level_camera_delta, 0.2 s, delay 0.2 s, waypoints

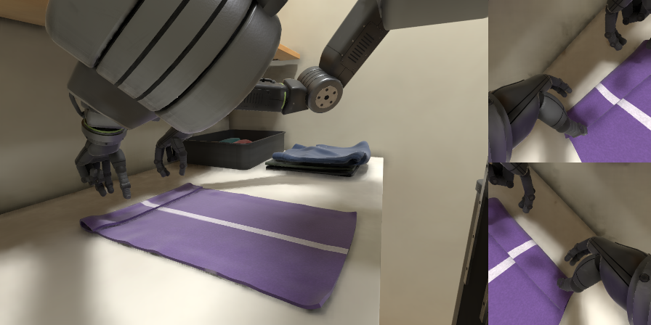R -173 161 612, 9 99 -12, -94 12 32, 33, tips 12 16 104, 20 62 105, 5 62 105, -8 34 55, -18 33 50. L -245 161 473, 14 99 -1, 78 -12 -61, 66, tips 13 0 104, 20 -79 105, 5 -78 105, -9 -34 56, -18 -32 50. Base. Camera 220, 0 22 97, 100 1 0

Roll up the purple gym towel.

R500499500500500501501t500500500i500501500r500500500l499500499 L500500499501500500507t500505500i499495501m499495501r500498518l501502509 B501500500
